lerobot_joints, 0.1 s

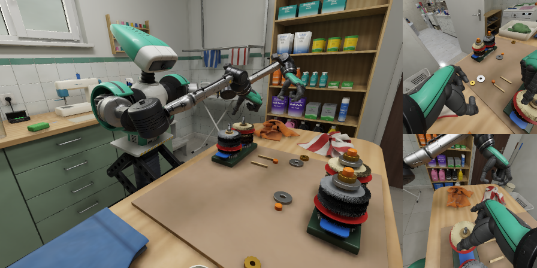R joints 100 22 -73 87 102 -62 24, 491 119 202, -34 35 -87, 67 74 3, 63, tips 15 -7 125, 15 99 126, 7 44 74, -10 40 66, -22 39 60. L joints 95 33 -44 48 91 -91 -11, 644 222 230, -23 -36 -91, -83 55 -1, 24, tips 16 -20 107, 16 -74 108, 6 -43 74, -10 -40 66, -21 -39 60. Torso joints 217. Base. Camera 734 -709 413, -46 82 -35, 88 48 -3
{"right_j1.pos": 99.5, "right_j2.pos": 22.1, "right_j3.pos": -72.9, "right_j4.pos": 86.6, "right_j5.pos": 102.3, "right_j6.pos": -61.7, "right_j7.pos": 24.5, "right_grip.pos": 66, "right_thumb_x.pos": 15.4, "right_thumb_y.pos": -6.8, "right_thumb_z.pos": 124.5, "right_index_x.pos": 15.2, "right_index_y.pos": 99.4, "right_index_z.pos": 125.7, "right_middle_x.pos": 6.6, "right_middle_y.pos": 43.9, "right_middle_z.pos": 73.7, "right_ring_x.pos": -9.9, "right_ring_y.pos": 40.4, "right_ring_z.pos": 66.1, "right_little_x.pos": -21.6, "right_little_y.pos": 38.8, "right_little_z.pos": 59.6, "left_j1.pos": 95.1, "left_j2.pos": 32.9, "left_j3.pos": -43.9, "left_j4.pos": 48.5, "left_j5.pos": 91.2, "left_j6.pos": -91.0, "left_j7.pos": -10.5, "left_grip.pos": 24, "left_thumb_x.pos": 16.2, "left_thumb_y.pos": -20.0, "left_thumb_z.pos": 106.7, "left_index_x.pos": 16.4, "left_index_y.pos": -73.6, "left_index_z.pos": 107.9, "left_middle_x.pos": 6.4, "left_middle_y.pos": -43.4, "left_middle_z.pos": 73.8, "left_ring_x.pos": -9.7, "left_ring_y.pos": -40.0, "left_ring_z.pos": 65.9, "left_little_x.pos": -21.3, "left_little_y.pos": -38.8, "left_little_z.pos": 59.9, "t1.pos": 217.1, "forward.pos": 0.0, "left.pos": 0.0, "turn_left.pos": 0.0}

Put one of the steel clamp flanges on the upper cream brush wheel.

{"right_j1.pos": 100.2, "right_j2.pos": 21.6, "right_j3.pos": -73.4, "right_j4.pos": 82.3, "right_j5.pos": 100.1, "right_j6.pos": -61.7, "right_j7.pos": 25.7, "right_grip.pos": 51, "right_thumb_x.pos": 15.4, "right_thumb_y.pos": 4.4, "right_thumb_z.pos": 123.9, "right_index_x.pos": 15.2, "right_index_y.pos": 89.7, "right_index_z.pos": 125.1, "right_middle_x.pos": 6.6, "right_middle_y.pos": 43.9, "right_middle_z.pos": 73.8, "right_ring_x.pos": -9.9, "right_ring_y.pos": 40.3, "right_ring_z.pos": 65.4, "right_little_x.pos": -21.1, "right_little_y.pos": 39.2, "right_little_z.pos": 59.3, "left_j1.pos": 95.2, "left_j2.pos": 32.8, "left_j3.pos": -43.9, "left_j4.pos": 48.3, "left_j5.pos": 91.2, "left_j6.pos": -91.0, "left_j7.pos": -10.6, "left_grip.pos": 25, "left_thumb_x.pos": 16.7, "left_thumb_y.pos": -19.7, "left_thumb_z.pos": 106.7, "left_index_x.pos": 16.2, "left_index_y.pos": -73.7, "left_index_z.pos": 107.9, "left_middle_x.pos": 6.4, "left_middle_y.pos": -43.3, "left_middle_z.pos": 73.9, "left_ring_x.pos": -9.7, "left_ring_y.pos": -40.0, "left_ring_z.pos": 66.0, "left_little_x.pos": -21.1, "left_little_y.pos": -38.9, "left_little_z.pos": 60.0, "t1.pos": 217.1, "forward.pos": 0.1, "left.pos": 0.1, "turn_left.pos": 0.0}
